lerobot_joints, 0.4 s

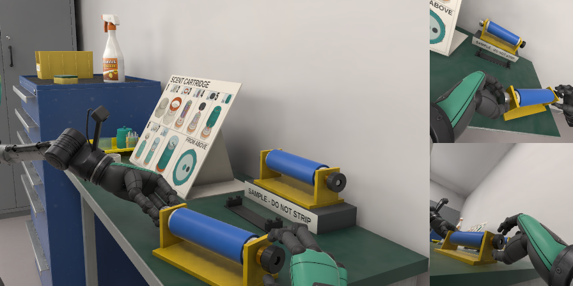R joints 15 29 32 65 139 -95 -77, 457 -407 57, 43 89 -17, 35 2 94, 44, tips 15 17 124, 24 76 126, 6 76 126, -10 40 66, -21 39 59. L joints 59 27 -74 117 16 -50 120, 455 -157 59, -4 -87 -50, -98 -5 17, 24, tips 15 -25 124, 21 -64 126, 4 -64 125, -12 -58 122, -27 -60 109. Torso joints 149. Base. Camera 5 -769 342, 67 72 -20, 73 -68 0
{"right_j1.pos": 14.8, "right_j2.pos": 29.0, "right_j3.pos": 32.1, "right_j4.pos": 65.2, "right_j5.pos": 139.2, "right_j6.pos": -94.7, "right_j7.pos": -76.7, "right_grip.pos": 45, "right_thumb_x.pos": 15.0, "right_thumb_y.pos": 17.3, "right_thumb_z.pos": 124.4, "right_index_x.pos": 23.7, "right_index_y.pos": 75.6, "right_index_z.pos": 125.7, "right_middle_x.pos": 6.4, "right_middle_y.pos": 76.3, "right_middle_z.pos": 125.6, "right_ring_x.pos": -9.8, "right_ring_y.pos": 40.3, "right_ring_z.pos": 65.8, "right_little_x.pos": -21.4, "right_little_y.pos": 39.1, "right_little_z.pos": 59.4, "left_j1.pos": 59.3, "left_j2.pos": 27.5, "left_j3.pos": -73.7, "left_j4.pos": 117.4, "left_j5.pos": 16.3, "left_j6.pos": -50.1, "left_j7.pos": 119.6, "left_grip.pos": 25, "left_thumb_x.pos": 15.0, "left_thumb_y.pos": -25.5, "left_thumb_z.pos": 124.3, "left_index_x.pos": 20.8, "left_index_y.pos": -64.4, "left_index_z.pos": 126.0, "left_middle_x.pos": 3.9, "left_middle_y.pos": -64.2, "left_middle_z.pos": 125.2, "left_ring_x.pos": -12.3, "left_ring_y.pos": -57.8, "left_ring_z.pos": 121.8, "left_little_x.pos": -27.2, "left_little_y.pos": -59.7, "left_little_z.pos": 109.2, "t1.pos": 149.4, "forward.pos": 0.0, "left.pos": 0.0, "turn_left.pos": 0.0}

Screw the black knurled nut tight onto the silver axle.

{"right_j1.pos": 14.7, "right_j2.pos": 29.2, "right_j3.pos": 32.0, "right_j4.pos": 65.4, "right_j5.pos": 138.9, "right_j6.pos": -94.5, "right_j7.pos": -76.6, "right_grip.pos": 29, "right_thumb_x.pos": 15.1, "right_thumb_y.pos": 25.4, "right_thumb_z.pos": 124.5, "right_index_x.pos": 23.7, "right_index_y.pos": 65.4, "right_index_z.pos": 125.7, "right_middle_x.pos": 6.4, "right_middle_y.pos": 66.1, "right_middle_z.pos": 125.6, "right_ring_x.pos": -9.9, "right_ring_y.pos": 40.3, "right_ring_z.pos": 65.4, "right_little_x.pos": -21.2, "right_little_y.pos": 39.1, "right_little_z.pos": 59.4, "left_j1.pos": 59.3, "left_j2.pos": 27.5, "left_j3.pos": -73.8, "left_j4.pos": 117.4, "left_j5.pos": 16.4, "left_j6.pos": -49.9, "left_j7.pos": 119.4, "left_grip.pos": 9, "left_thumb_x.pos": 17.8, "left_thumb_y.pos": -53.5, "left_thumb_z.pos": 114.3, "left_index_x.pos": 19.9, "left_index_y.pos": -42.8, "left_index_z.pos": 117.7, "left_middle_x.pos": 4.0, "left_middle_y.pos": -56.5, "left_middle_z.pos": 122.3, "left_ring_x.pos": -12.3, "left_ring_y.pos": -57.7, "left_ring_z.pos": 121.8, "left_little_x.pos": -27.3, "left_little_y.pos": -59.6, "left_little_z.pos": 109.3, "t1.pos": 149.3, "forward.pos": 0.1, "left.pos": 0.0, "turn_left.pos": 0.0}
